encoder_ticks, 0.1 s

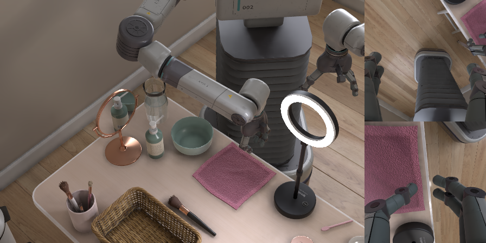R joints 99 35 -106 94 -89 71 108, 511 -85 60, -3 6 -100, -67 74 6, 23, tips 0 -21 145, 12 19 147, -12 19 147. L joints 117 41 -96 101 -77 92 -30, 499 119 277, 0 0 -100, 0 -100 0, 126, tips 0 75 145, 12 -74 147, -12 -74 147. Torso joints 206. Camera 1694 -290 1543, -66 -1 -75, 4 100 -4
3173,2443,843,3123,1033,2859,3271,23,0,-21,145,12,19,147,-12,19,147,3377,2511,954,3194,1173,3099,1702,126,0,75,145,12,-74,147,-12,-74,147,206

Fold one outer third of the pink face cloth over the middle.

3210,2410,795,3109,1025,2850,3288,23,0,-20,146,12,20,147,-12,20,147,3376,2511,954,3194,1174,3099,1702,126,0,75,145,12,-74,147,-12,-74,147,205
